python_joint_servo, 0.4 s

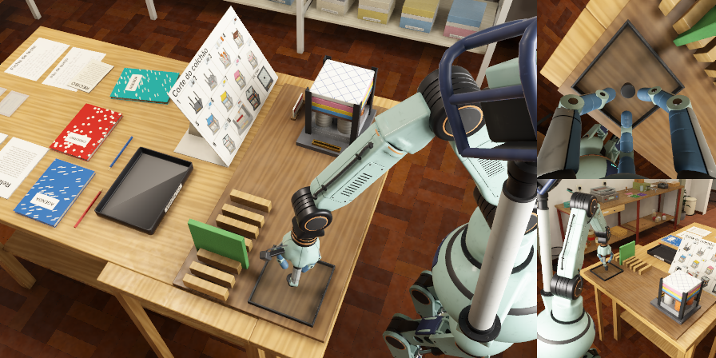R joints -46 19 115 -6 31 110, 314 351 99, 9 15 -98, 50 -86 -9, 37, tips 0 -26 147, 23 13 147, -23 13 146. Torso joints 276. Base. Camera -40 807 1257, 40 -44 -80, -79 -61 -6
arm.servo_j([-0.802, 0.340, 2.000, -0.104, 0.538, 1.921])
arm.gripper.move(0.037)
arm.move_thumb(0.000, -0.026, 0.147)
arm.move_index(0.023, 0.013, 0.147)
arm.move_middle(-0.023, 0.013, 0.146)
torso.move(0.276)
base.move(0.000, 0.000, 0.000)

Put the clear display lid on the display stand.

arm.servo_j([-0.798, 0.345, 2.004, -0.100, 0.521, 1.914])
